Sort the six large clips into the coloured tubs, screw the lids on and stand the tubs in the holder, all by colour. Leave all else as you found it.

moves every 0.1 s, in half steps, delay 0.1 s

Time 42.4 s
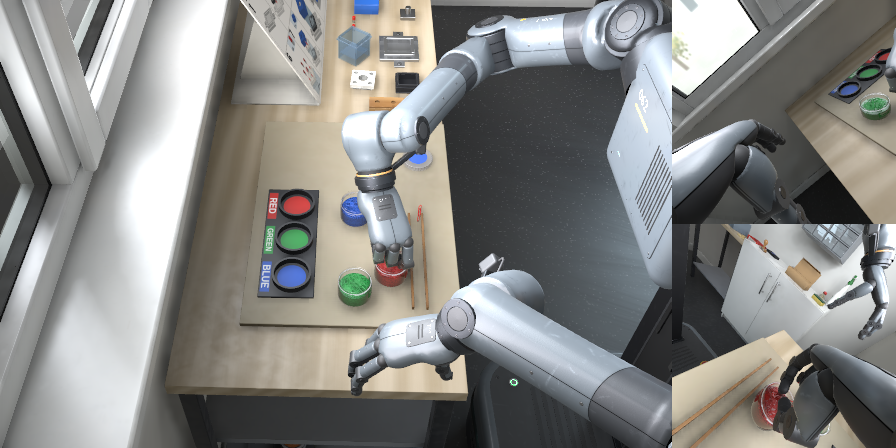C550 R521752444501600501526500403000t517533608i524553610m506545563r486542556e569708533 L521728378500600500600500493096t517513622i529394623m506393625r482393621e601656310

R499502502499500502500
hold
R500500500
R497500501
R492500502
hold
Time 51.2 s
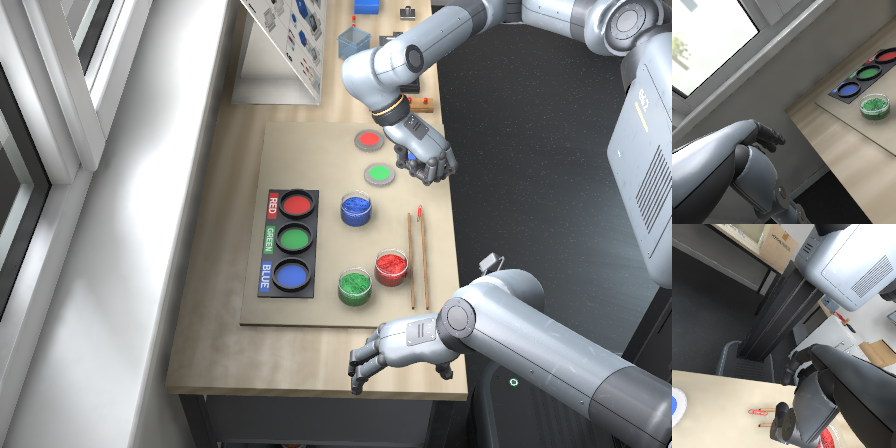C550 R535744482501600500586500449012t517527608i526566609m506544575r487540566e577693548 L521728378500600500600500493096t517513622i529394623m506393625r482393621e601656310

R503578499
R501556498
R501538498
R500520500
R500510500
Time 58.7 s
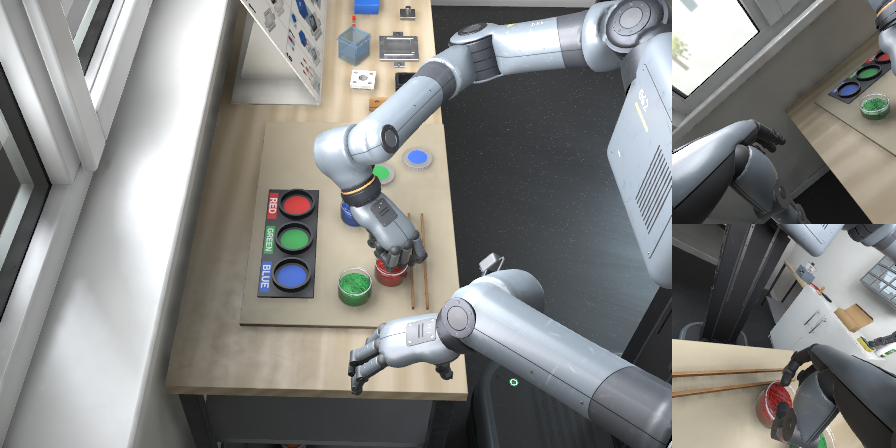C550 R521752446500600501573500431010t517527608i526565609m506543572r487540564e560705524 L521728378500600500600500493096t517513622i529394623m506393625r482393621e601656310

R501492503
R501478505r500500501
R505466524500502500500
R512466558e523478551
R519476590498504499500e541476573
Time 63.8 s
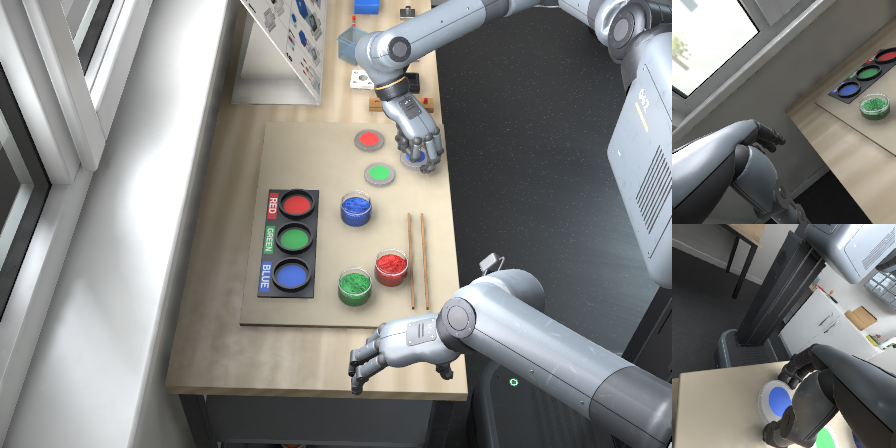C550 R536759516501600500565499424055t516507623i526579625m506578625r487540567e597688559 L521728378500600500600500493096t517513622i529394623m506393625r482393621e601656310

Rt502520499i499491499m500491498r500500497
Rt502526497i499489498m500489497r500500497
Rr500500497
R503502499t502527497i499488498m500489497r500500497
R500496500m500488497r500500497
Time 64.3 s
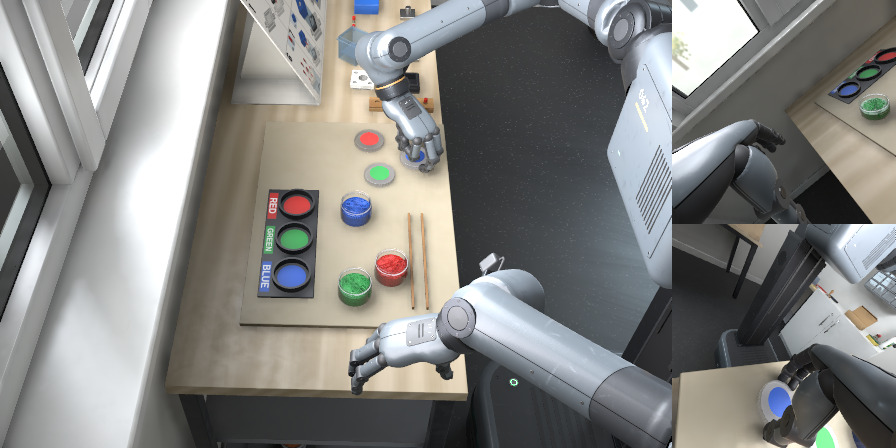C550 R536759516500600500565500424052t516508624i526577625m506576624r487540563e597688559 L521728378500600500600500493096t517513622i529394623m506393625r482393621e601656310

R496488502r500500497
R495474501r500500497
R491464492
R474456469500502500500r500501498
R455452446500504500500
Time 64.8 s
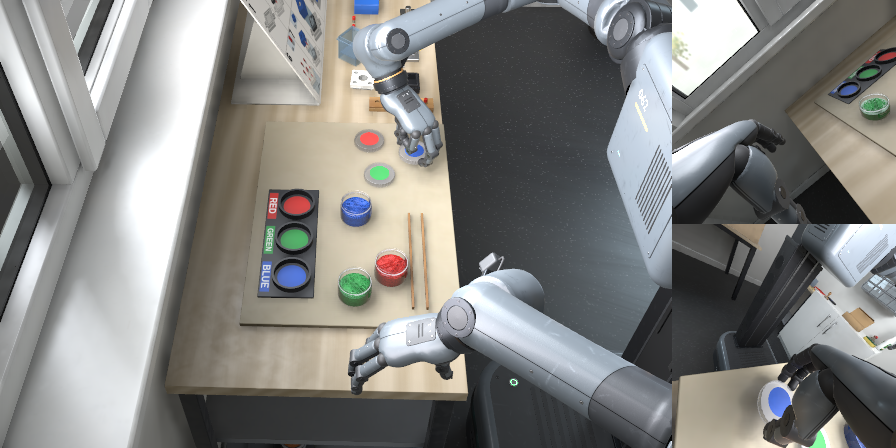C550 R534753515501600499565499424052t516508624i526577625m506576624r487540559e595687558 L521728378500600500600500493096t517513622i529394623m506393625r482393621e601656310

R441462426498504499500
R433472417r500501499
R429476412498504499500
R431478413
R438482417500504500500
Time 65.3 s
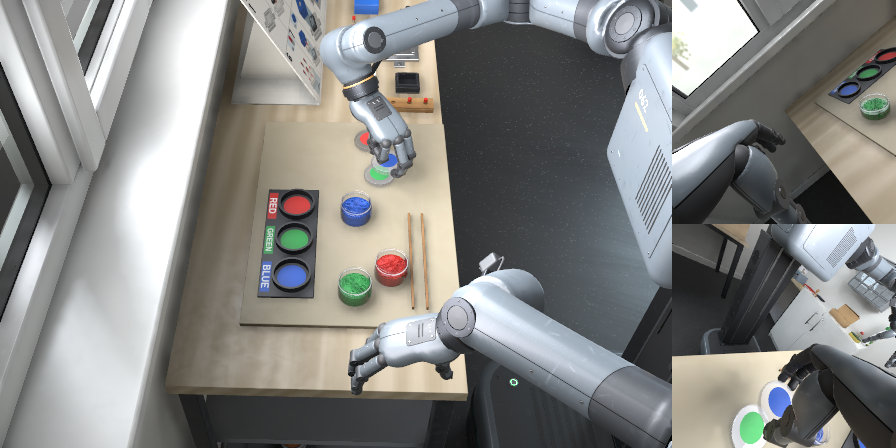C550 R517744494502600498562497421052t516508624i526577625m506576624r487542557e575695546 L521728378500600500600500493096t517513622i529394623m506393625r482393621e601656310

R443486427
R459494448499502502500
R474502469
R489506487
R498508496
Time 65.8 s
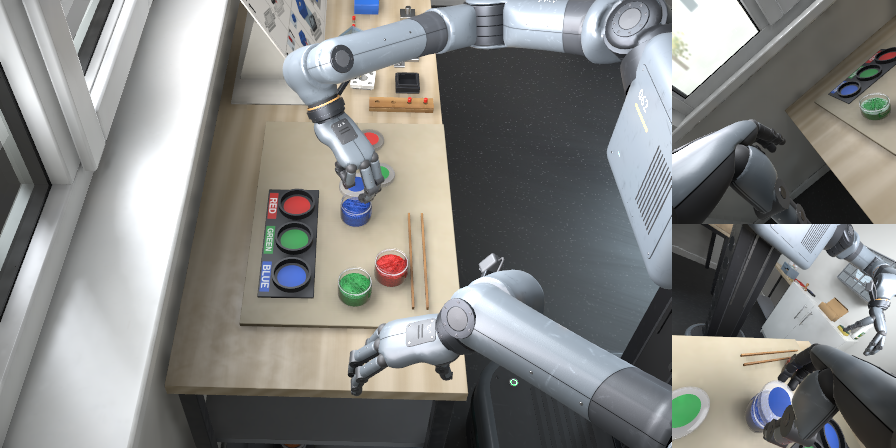C550 R505742479502600498561497421052t516508624i526577625m506576624r487542557e565697536 L521728378500600500600500493096t517513622i529394623m506393625r482393621e601656310

hold
hold
hold
R509510501496502507500
R516522500493502512500e527506525
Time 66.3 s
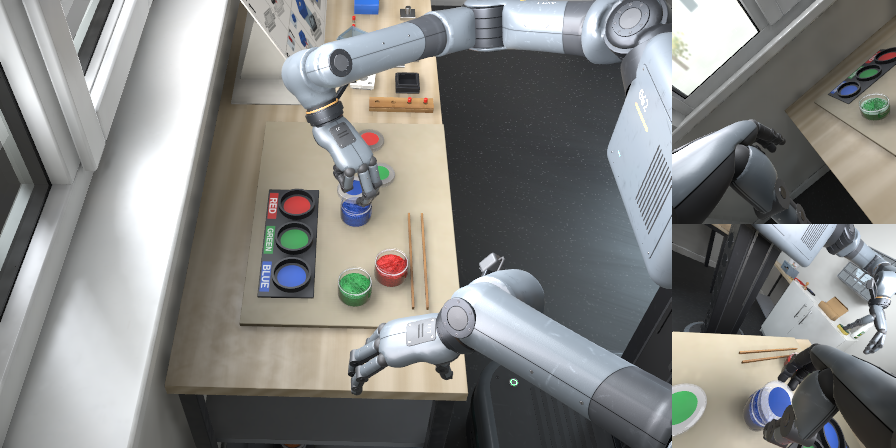C550 R505743479501600497560497420052t516508624i526577625m506576624r487542557e566698537 L521728378500600500600500493096t517513622i529394623m506393625r482393621e601656310

R515526502492500514500
R508520502490500513500
R503514502
R499508502
R497504498
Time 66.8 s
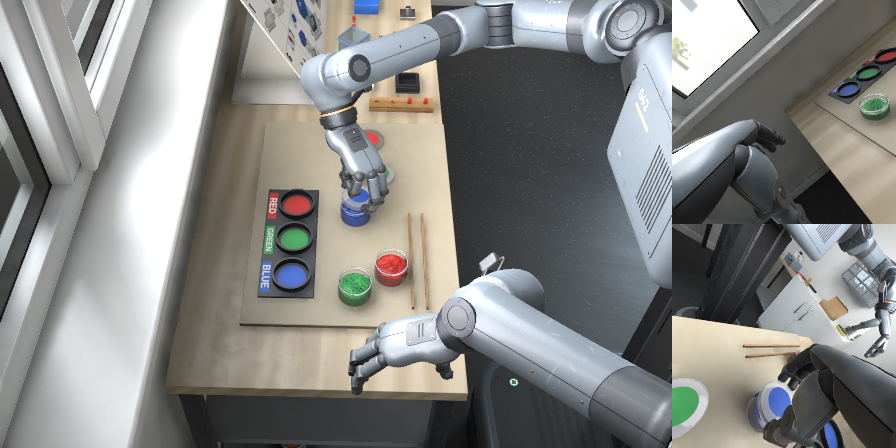C550 R508749479491599491560498420052t516508624i526577625m506576624r487542557e571700541 L521728378500600500600500493096t517513622i529394623m506393625r482393621e601657310

R496500495
R496498495
R495500497
R495502497505500496500
R497504498508500491500
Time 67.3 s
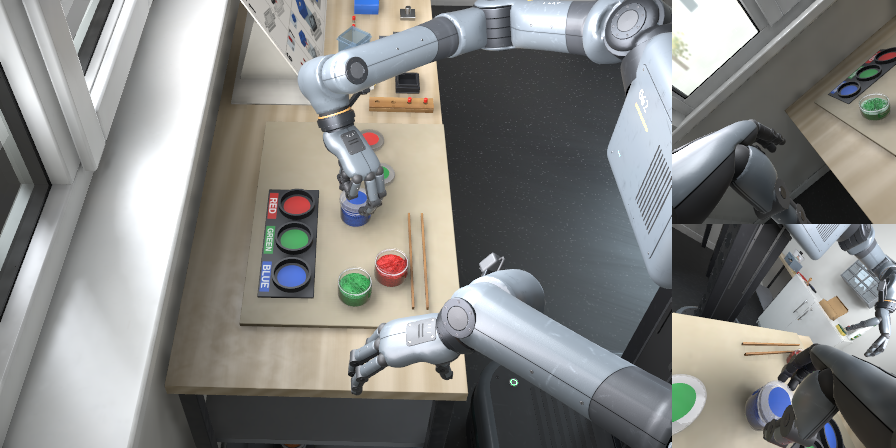C550 R506749479492599492560498420052t516508624i526577625m506576624r487542557e570700539 L521728378500600500600500493096t517513622i529394623m506393625r482393621e601657310

R498504496510500487500
R498508496510504487500
R498508496505528491500
R500510500502558497500
R499510502500586500500
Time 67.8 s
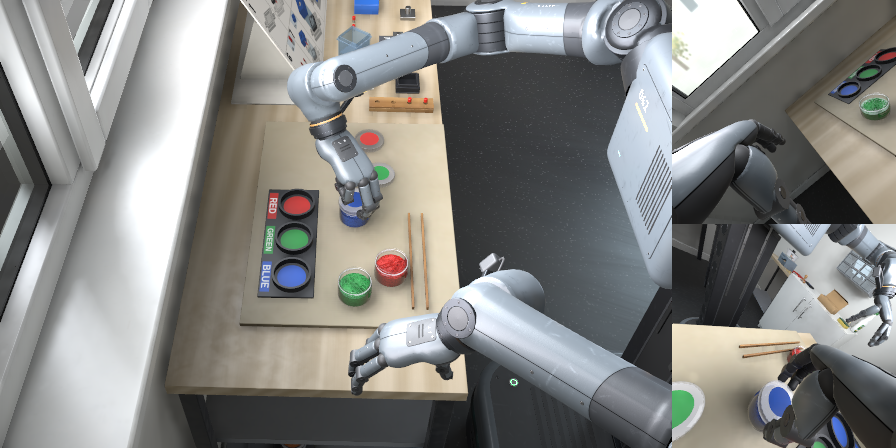C550 R506750478501600499548499412052t516508624i526577625m506576624r487542557e570700539 L521728378500600500600500493096t517513622i529394623m506393625r482393621e601656310

R499510502500606500500
R499510502498610499500
R499510502498608499500
R499510502498604499500t504526496r500501499
R501510503498600499500
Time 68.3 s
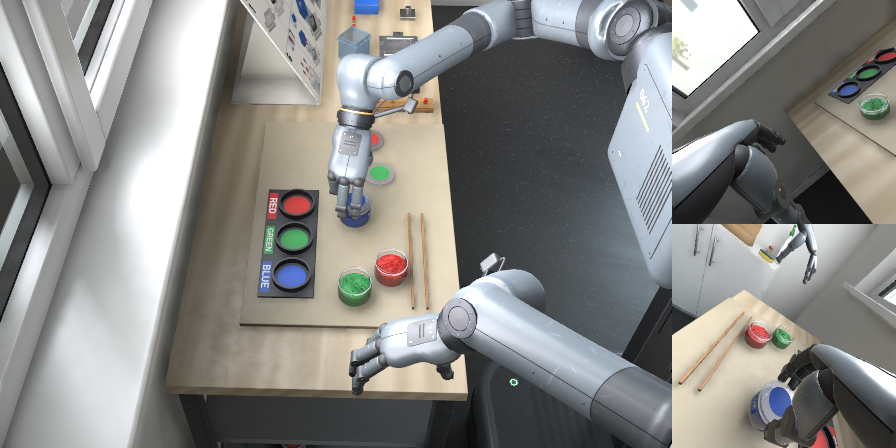C550 R505750478499600500456499410052t515508624i526577625m506577624r487542557e588700551 L521728378500600500600500493096t517513622i529394623m506393625r482393621e601657310

R502510501498602499500
R500510500498606499500
R500510500498612499500
R500510500500616500500
R500510500501608498500
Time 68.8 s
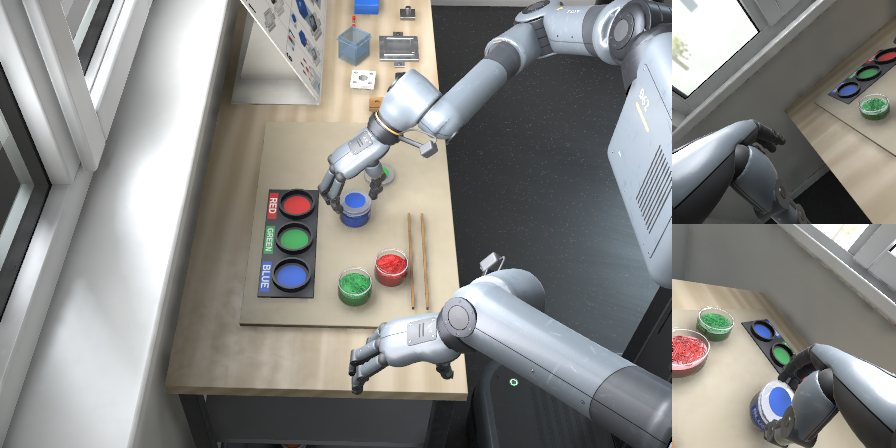C550 R504750478499600499401499487052t515508623i526577625m506577624r486543556e593716543 L521728378500600500600500493096t517513622i529394623m506393625r482393621e601657310

R500510500501590498500
R500510500500562500500
R501510498500530500500
Rt505526497
R500510500501502498500
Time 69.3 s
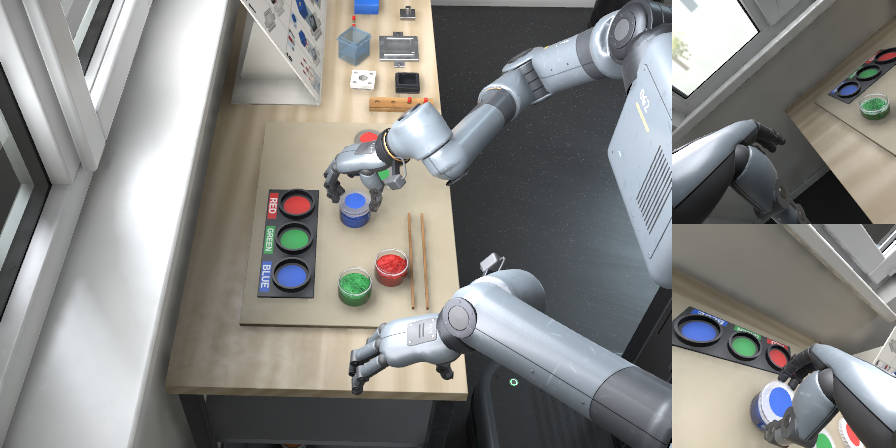C550 R505750478498600500410498544052t515508623i526577625m506577624r486543556e588725532 L521728378500600500600500493096t517513622i529394623m506393625r482393621e601657310

hold
hold
R500504500t503515499i499493499m500493499
R500498500t500501500i500499500m500499500
Rt500499500i500501500m500501500
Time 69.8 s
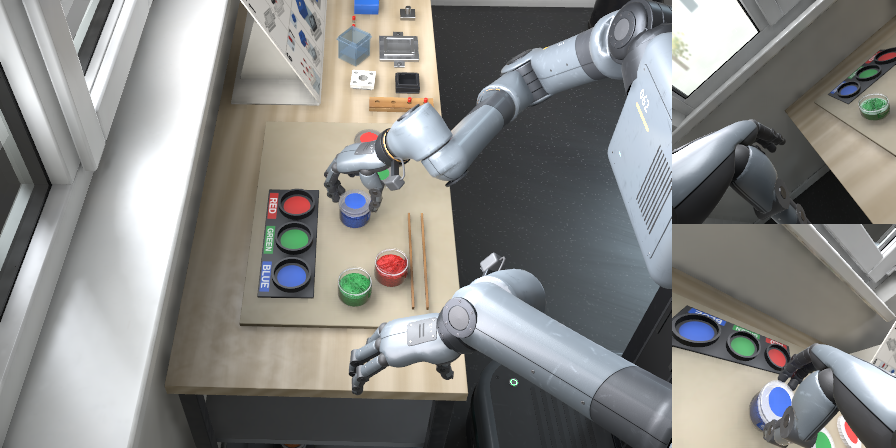C550 R505750479499600501410498544053t516507623i526577625m506577625r486543556e588725532 L521728378500600500600500493096t517513622i529394623m506393625r482393621e601657310

Rt499499500i500502500m500502500
Rt500499500i500502500m500502500
R502500501500494500500t500498500i500503500m500503500
R502498501500470500500t501494500i501509500m500511500r500499503
R503496502498442499500t501497500i501509500m500511500r500499505
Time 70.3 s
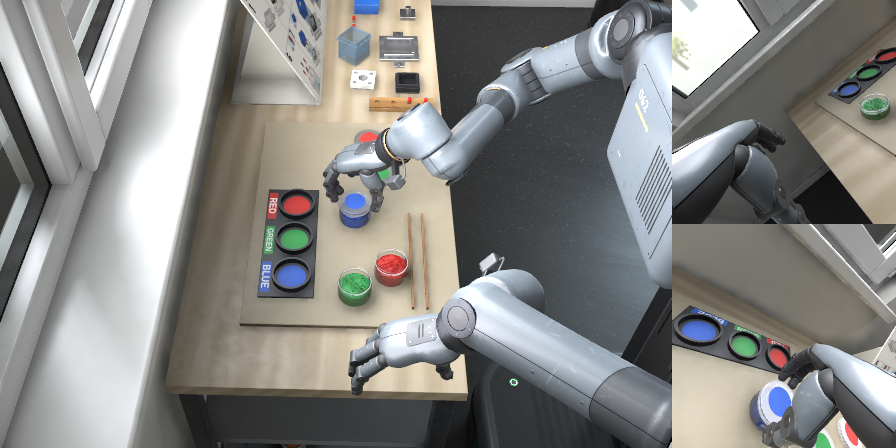C550 R505750478499600501406499535063t516503623i527583625m506582625r486543557e589723534 L521728378500600500600500493096t517513622i529394623m506393625r482393621e601657310

R503496502498414499500t501500500m500507500r500499505e531448569
R503496499500394500500t500502500r500499505
R503498499499386502500t500502500r500499505
R500498500497386501500r500499504
R499496502497392501500r500499503
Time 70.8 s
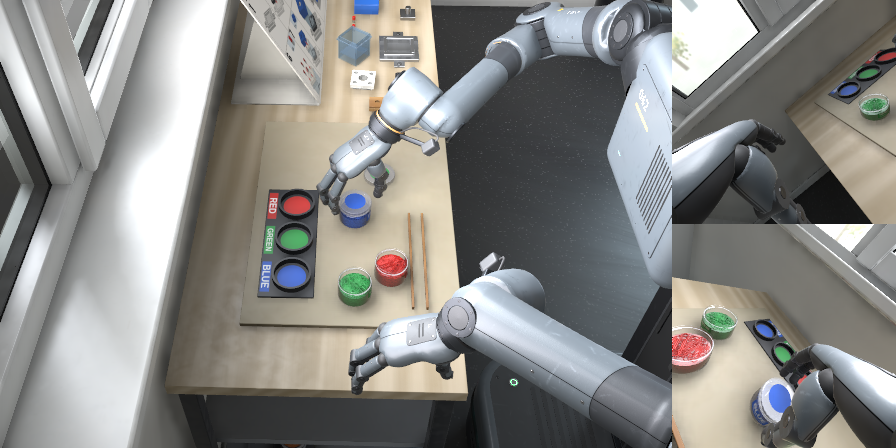C550 R505750478500600501416500445069t517504623i527589625m506589625r487541565e593706551 L521728378500600500600500493096t517513622i529394623m506393625r482393621e601657310

R499496502497396501500
R500498500497398501500
R498498499497396501500
R499498497497392501500
R501498498498388499500
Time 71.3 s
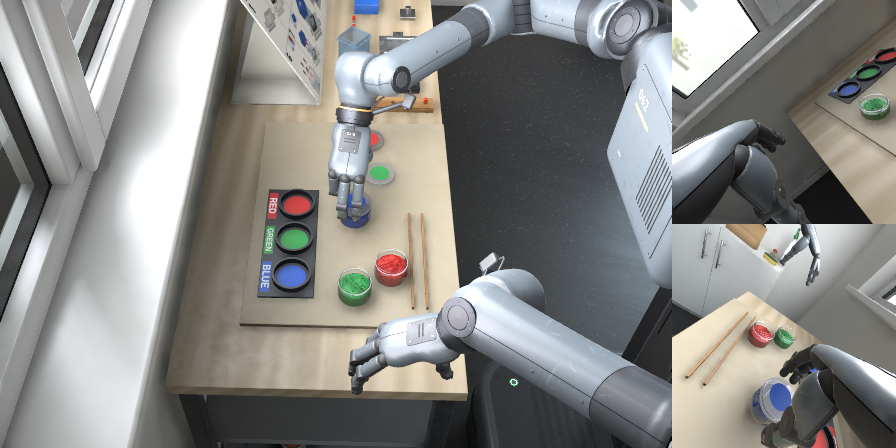C550 R505750479500600499498499400069t517504623i527589625m506589625r487540566e579698547 L521728378500600500600500493096t517513622i529394623m506393625r482393621e601657310

R501500498498394499500
R501504498498410499500
R501506498501440498500
R501504498501472498500
hold
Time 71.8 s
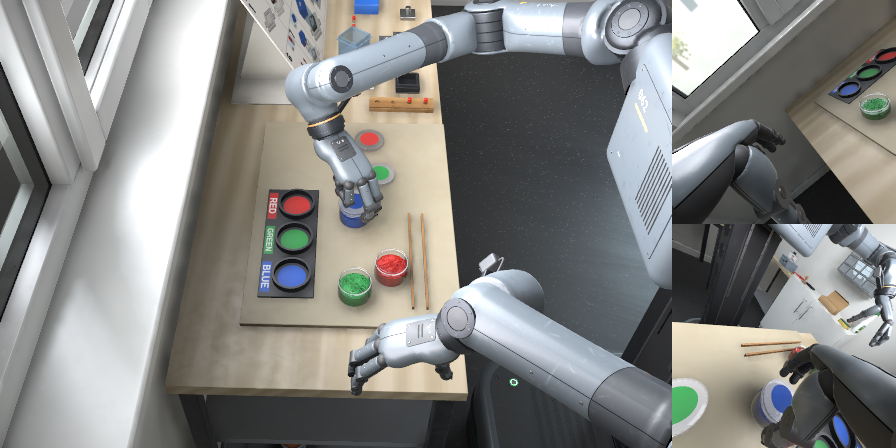C550 R505750478501600499560498420069t517504623i527589625m506589625r487540566e565699535 L520728378500600500600500493096t517513622i529394623m506393625r482393621e601657310

R502502501
hold
hold
hold
Rt500507500i499494500m500494500
Rt500513500i499489500m500489500
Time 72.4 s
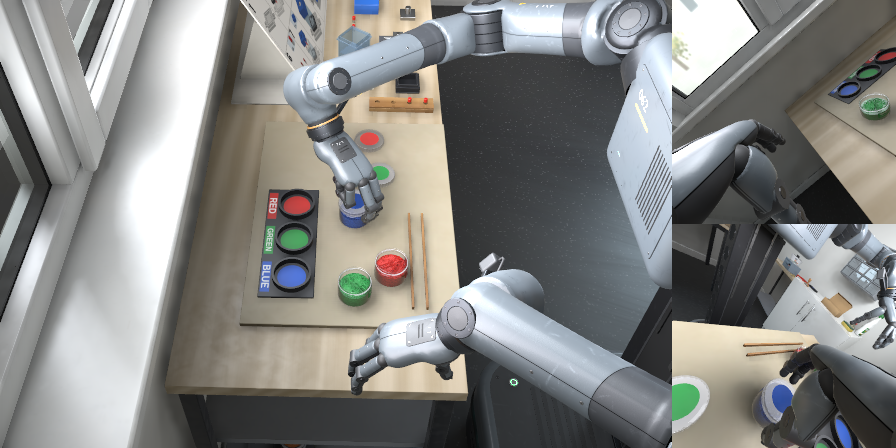C550 R505751479502600499561498420066t517505623i527588625m506588625r487540566e565699535 L521728378500600500600500493096t517513622i529394623m506393625r482393621e601657310

Rt500513500i499488500m500488500
Rt500506500i499489500m500499500
Rt501510500i500497500m500496499r500500499
Rt502522497i500493499m500491497r500500497
Rt503531494i499488498m500486496
Rm500487497r500500497
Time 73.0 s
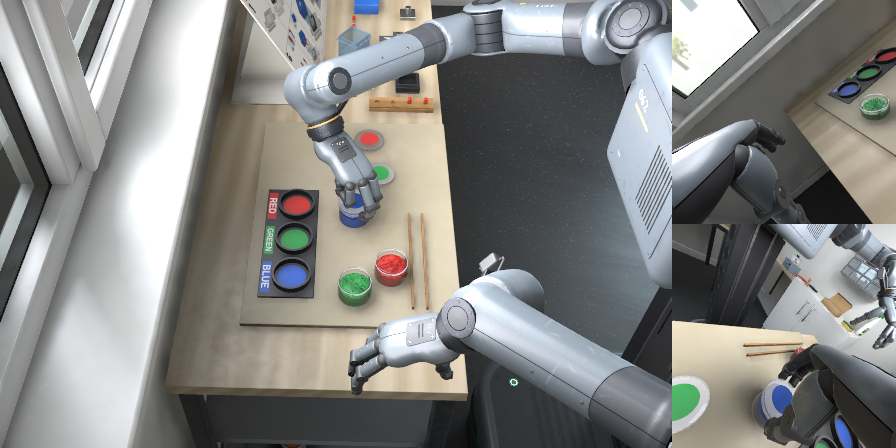C550 R505751479502600499561498420053t517512623i527581625m506582624r487540564e565699535 L521728378500600500600500493096t517513622i529394623m506393625r482393621e601657310

R501502498500516500500t502530494i499484498m500484497r500500497
R500506496499542502500r500500497
R501506498499570502500r500500497
R500508500500594500500
R499508502501606498500r500501497
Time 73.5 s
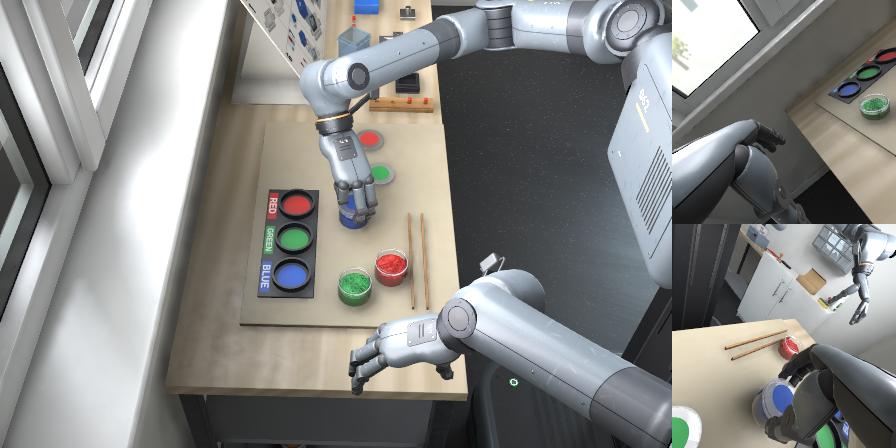C550 R505751478500600499517499401052t516513624i527581625m506582624r487540560e575700544 L521728378500600500600500493096t517513622i529394623m506393625r482393621e601657310

R499510502501610498500
R499510502500606500500e574510536
R500512504500604500500r500501499e570536516
R498514503498604499500e560556496
R498516503500608500500e546572476
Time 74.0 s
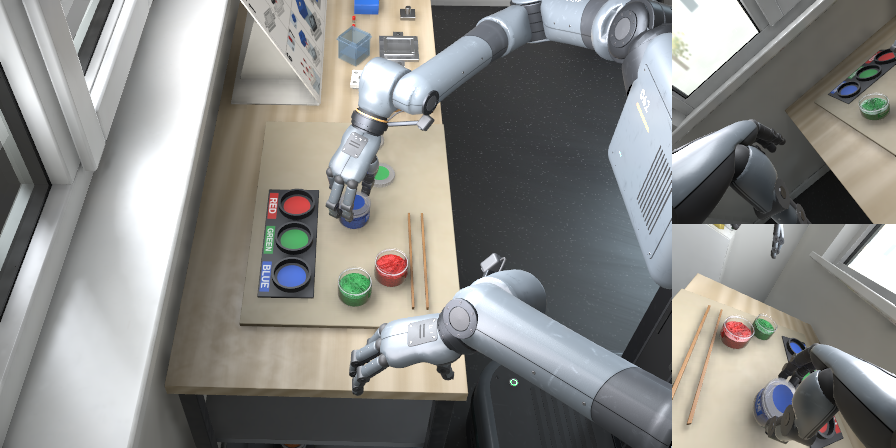C550 R505751477499600499428499431052t516513623i527581625m506582624r487542557e593706550 L521728378500600500600500493096t517513622i529394623m506393625r482393621e601656310

R500518504500612500500
R500522504501614498500
R499524506502614497500
R499526506502614497500t505530494r500501499
R501528505502608497500
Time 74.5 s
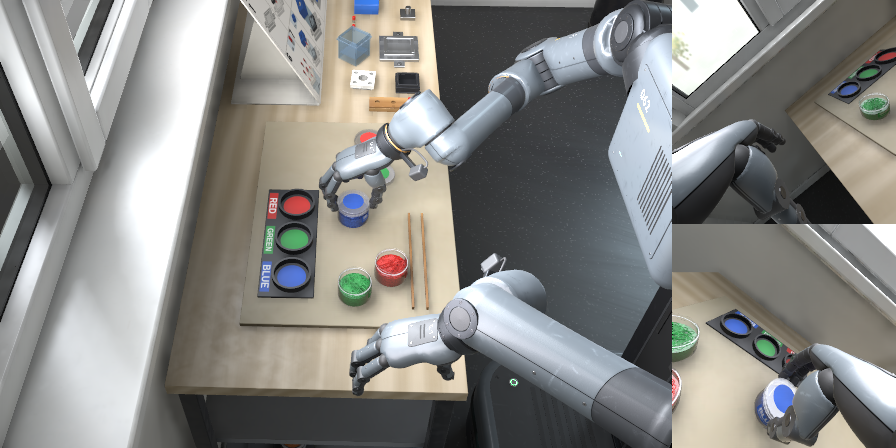C550 R505752478497600499404497527052t513513623i527581625m506583624r487542557e593726533 L521728378500600500600500493096t517513622i529394623m506393625r482393621e601657310

R504528505500592496500
R505528503500570496500e474524434
R504526500501538494500
R504526500501514494500
hold
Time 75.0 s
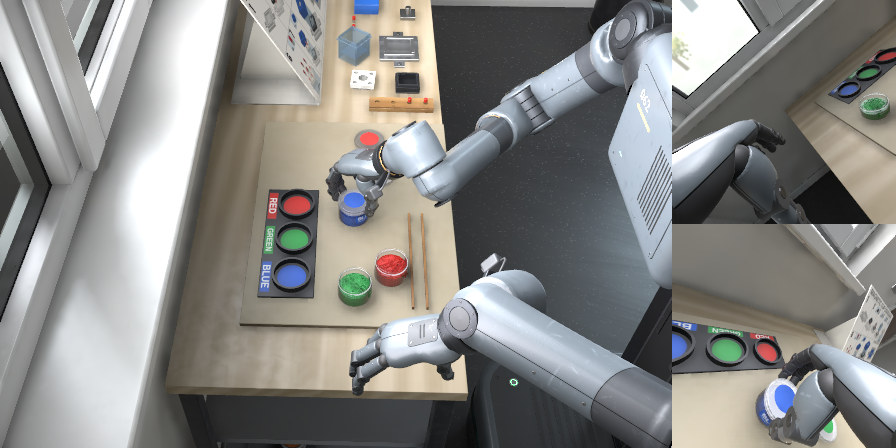C550 R505752478497600501428497570052t511513623i527581625m506583624r486543556e587732519 L521728378500600500600500493096t517513622i529394623m506393625r482393621e601657310

hold
R502512501t505519497i499490499m500489498
R500502500t501505500i500498500m500497500
R500500500t499500500i500501500m500501500
Rt499499500i500502500m500501500
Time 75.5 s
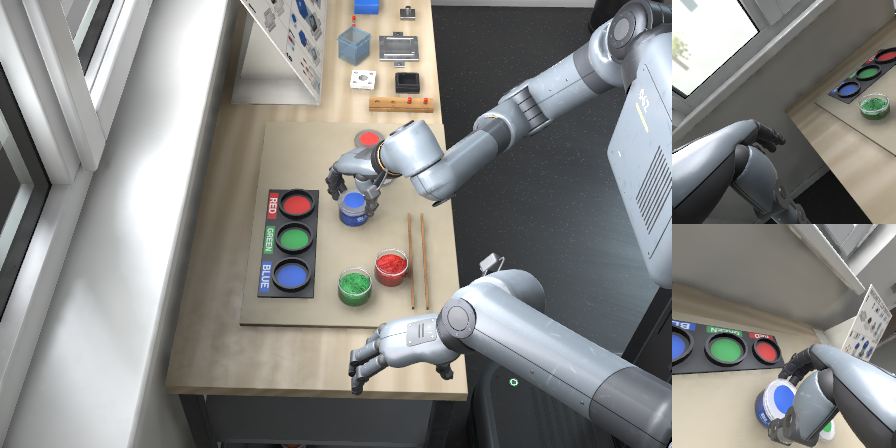C550 R504751478499600501429498570055t511511623i527581625m506584625r486543556e586732519 L520728378500600500600500493096t517513622i529394623m506393625r482393621e601657310

Rt500499500i500502500m500502500
R500500500t500498500i500502500m500502500
R499486502500500500500t502492500i501507500m500507500r500499503
R500472507500494500500t503490500i501510500m500510500r500499505
R511464525500472500500t504493500i501507500m500506500r500499505
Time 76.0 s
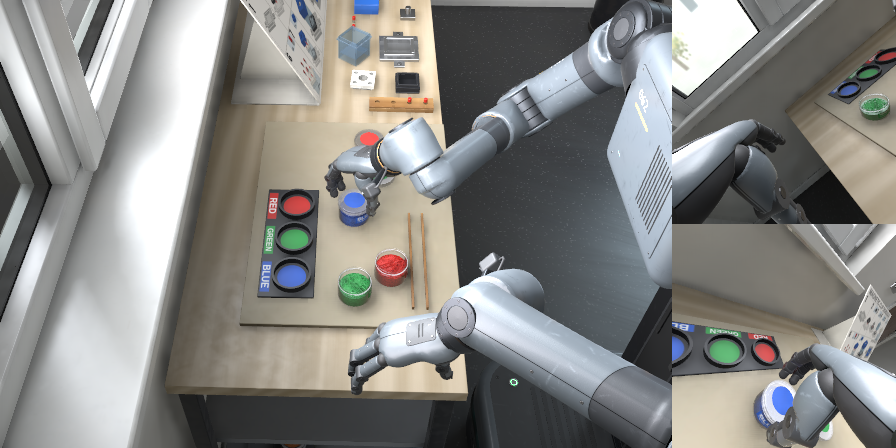C550 R505748478499600501428499569070t513504623i527589625m506592625r487542559e586731519 L520728378500600500600500493096t517513622i529394623m506393625r482393621e601656310

R522466545498448499500t503497500m500501500r500499505
R528482563498432499500m500498500r500499505
R531498569498424499500t501500500r500499504e597452608
R533508570498418499500t501500500r500499503
R533514566500420500500
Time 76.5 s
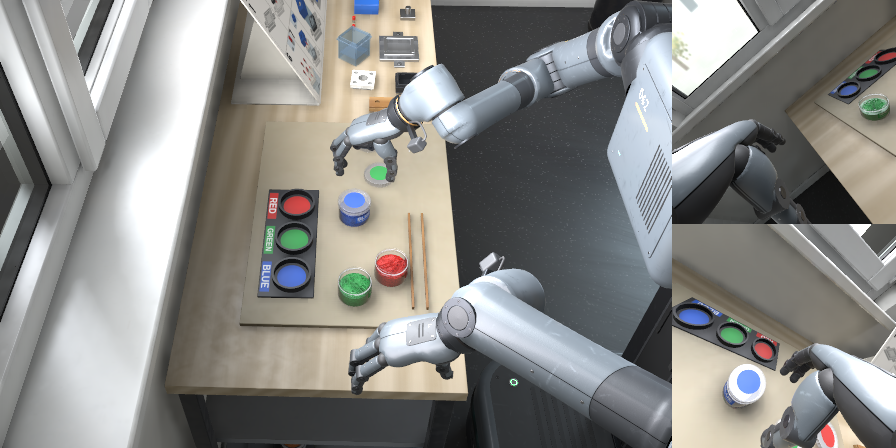C550 R512745494501600500401501514074t516501623i528592625m506592625r487540566e606721543 L521728378500600500600500493096t517513622i529394623m506393625r482393621e601656310

R530528559499428502500r500500501
R525540552499440502500
R515544534500462500500
R505538515500484500500
R501522503
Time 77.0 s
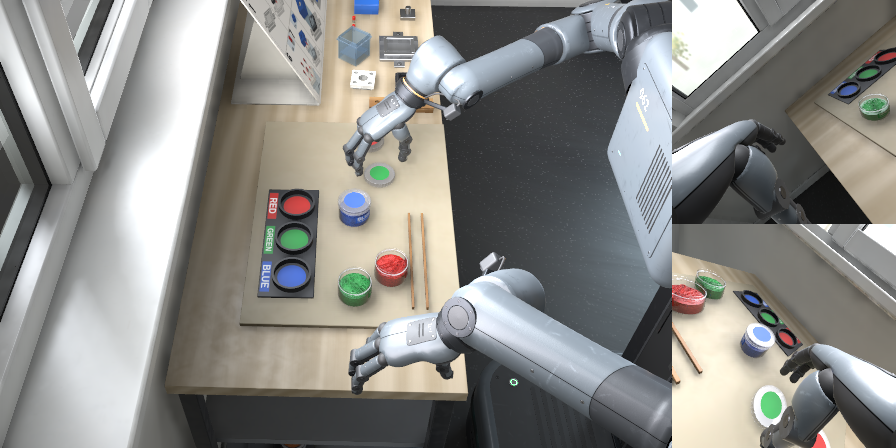C550 R518754505500600500405500468074t516501623i528592625m506592625r487540567e621710552 L521728378500600500600500493096t517513622i529394623m506393625r482393621e601656310

R500508500
hold
hold
R500502500t500502500i500498500m500498500
R499516497499498502500t500506501r500500499
R500528496498498503500t500501500m500499500r500501500
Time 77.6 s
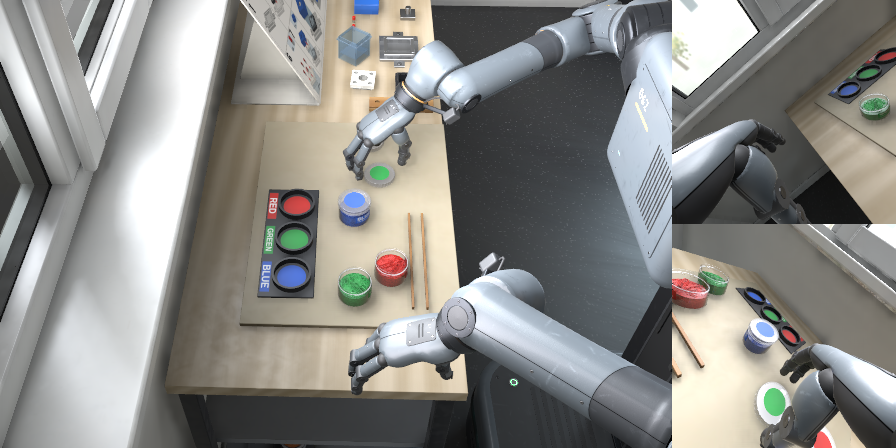C550 R517757505500600500405500468071t517503623i528591625m506591625r487540567e621711552 L521728378500600500600500493096t517513622i529394623m506393625r482393621e601656310

R500528496r500500501
R500520500r500500501
R502516501
R502514501
R503510502
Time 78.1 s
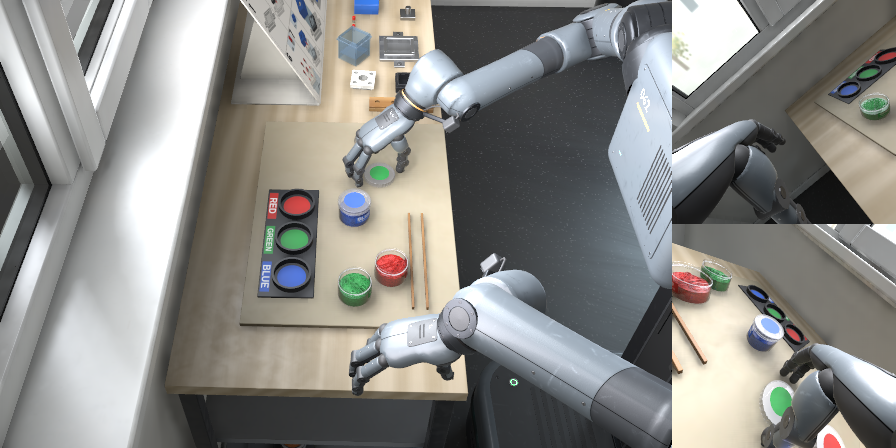C550 R517759504499600500405499468072t516502623i528590625m506591624r487540567e621712551 L521728378500600500600500493096t517513622i529394623m506393625r482393621e601656310

R503508502t501501501
hold
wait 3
Rt501504500i500495500m500494500
Rt501510500i499489500m500489500
Rt501511500i499488500m500488500
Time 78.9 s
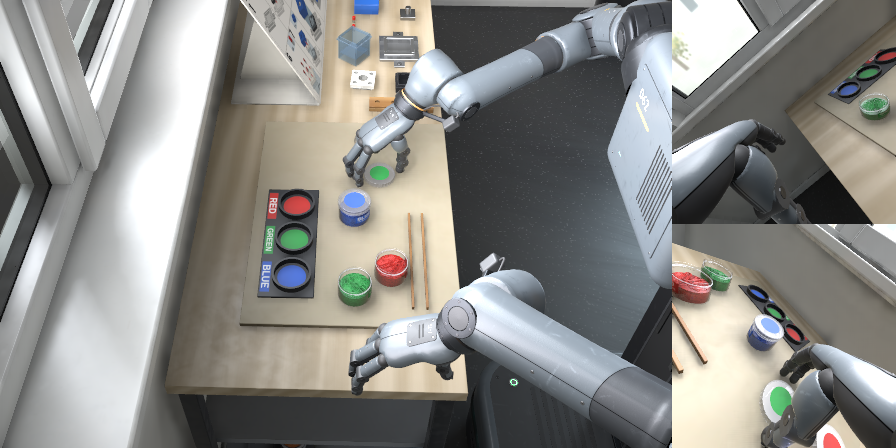C550 R517759504499600499405499467068t516504624i527587625m506589625r487540567e622712551 L521728378500600500600500493096t517513622i529394623m506393625r482393621e601656310

Rt501511500i499490500m500489500
Rt501511500m500495500
Rt501501500i500499500m500500499
Rt501510500i500496499m500497499r500500498
Rt501520499i499492498m500493498r500500497
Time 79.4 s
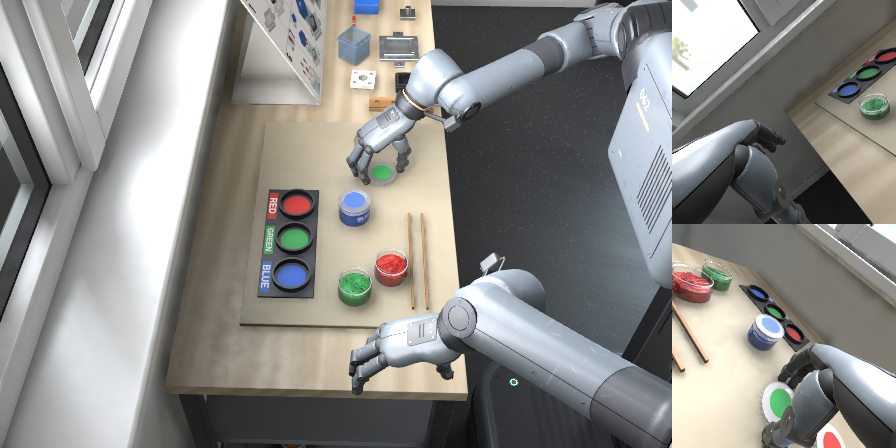C550 R518759504499600499405499467057t516505623i526577625m506579624r487540567e622712551 L521728378500600500600500493096t517513622i529394623m506393625r482393621e601656310

Rt502527498i499489498m500490498r500500497
Ri499491499r500500497
Rt502528497i499489499m500491499r500500497
Rm500491498r500500497
R497504501i499489498r500500497
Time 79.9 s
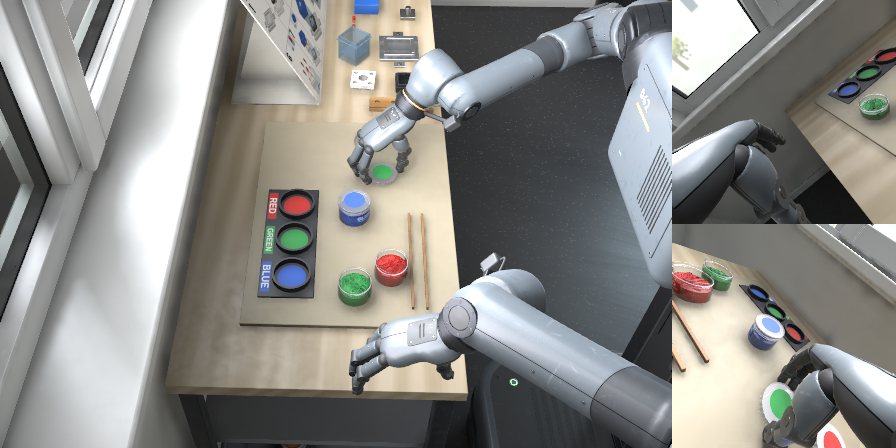C550 R518759504500600499405499468053t516506624i526575625m506576624r487540562e622712551 L521728378500600500600500493096t517513622i529394623m506393625r482393621e601656310

R497494498m500491498r500500497
R497482498
R498470499t503527497m500489497r500501498
R501456491500492500500
R498438476502480501500
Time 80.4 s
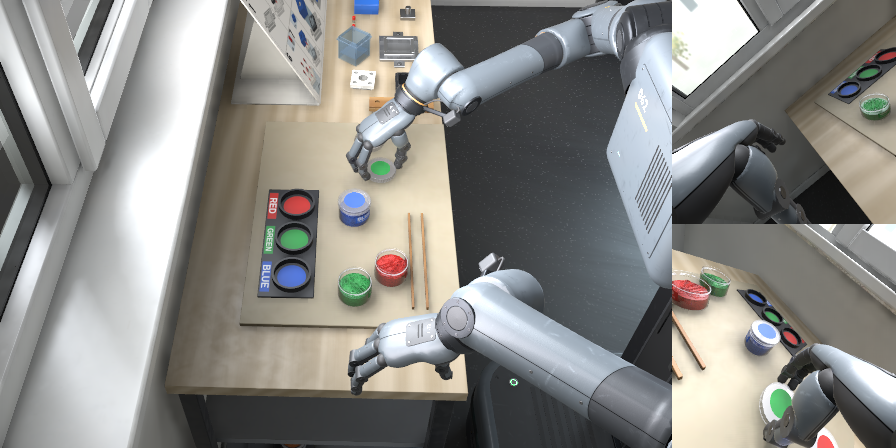C550 R517753503499600499406499466052t516508624i526576625m506577624r487541558e621710553 L521728378500600500600500493096t517513622i529394623m506393625r482393621e601656310

R492440451502462501500i499488498r500501499
R485458424500440500500
R483476407500426500500
R482486401499422502500e403502480
R484492398497422501500e397514462
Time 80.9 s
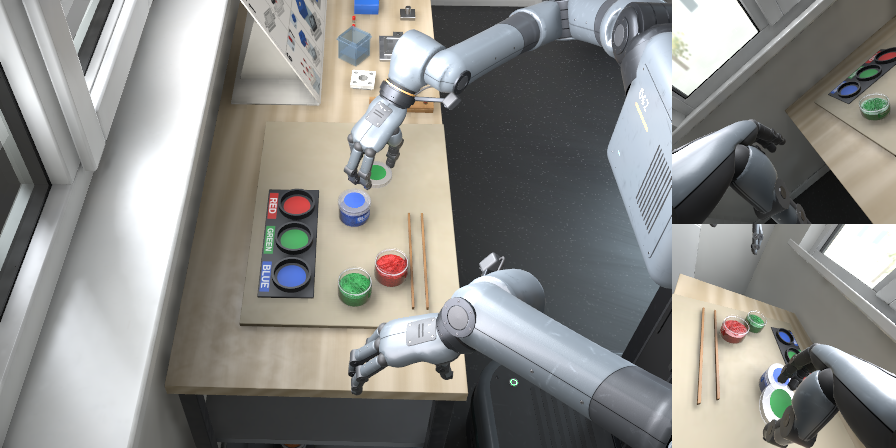C550 R513743483499600500438499422052t516508624i526576625m506577624r487542557e601705553 L521728378500600500600500493096t517513622i529394623m506393625r482393621e601656310

R484494398498420499500e392516451
R484496398500420500500
R484496398499422502500
R484494398499422502500
R484494400499422502500
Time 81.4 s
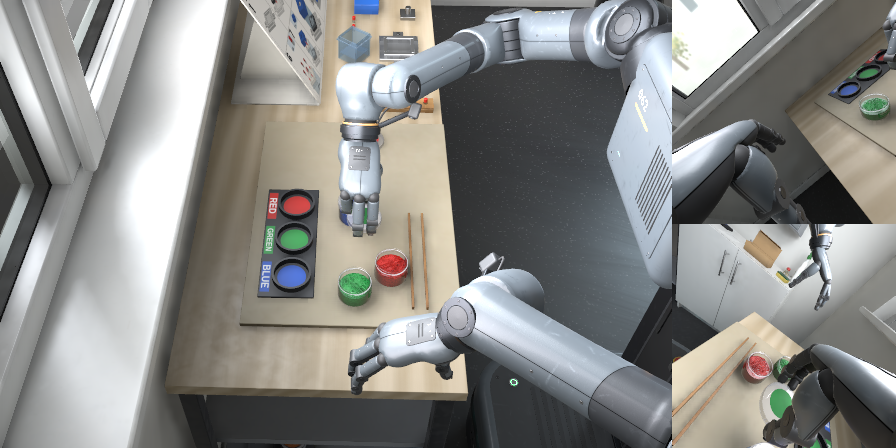C550 R509742456500600499507499400052t516508624i526576625m506577624r487542557e571707536 L521728378500600500600500493096t517513622i529394623m506393625r482393621e601657310

R484496405500426500500
R486498413500432500500
R489500431499446502500
R494504455499464502500
R497508477499482502500
